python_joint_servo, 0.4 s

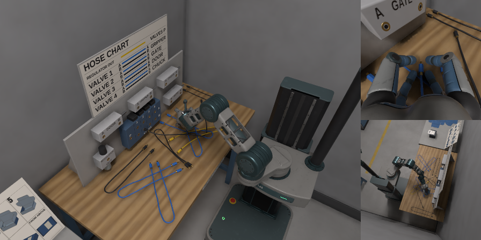R joints 27 75 51 99 32 -14 170, -77 -587 35, -63 -51 -59, -11 81 -58, 38, tips 0 -28 158, 29 0 157, 0 29 158, -28 0 157. Torso joints 580. Base. Camera 967 29 1146, -62 -38 -69, -53 85 1
arm.servo_j([0.469, 1.310, 0.891, 1.723, 0.557, -0.249, 2.963])
arm.gripper.move(0.038)
arm.move_thumb(0.000, -0.028, 0.158)
arm.move_index(0.029, 0.000, 0.157)
arm.move_middle(0.000, 0.029, 0.158)
arm.move_ring(-0.028, 0.000, 0.157)
torso.move(0.580)
base.move(0.000, 0.000, 0.000)

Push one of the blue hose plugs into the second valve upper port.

arm.servo_j([0.413, 1.333, 0.852, 1.781, 0.582, -0.245, 2.997])
arm.move_index(0.029, 0.000, 0.158)
arm.move_middle(0.000, 0.028, 0.158)
arm.move_ring(-0.029, 0.000, 0.157)
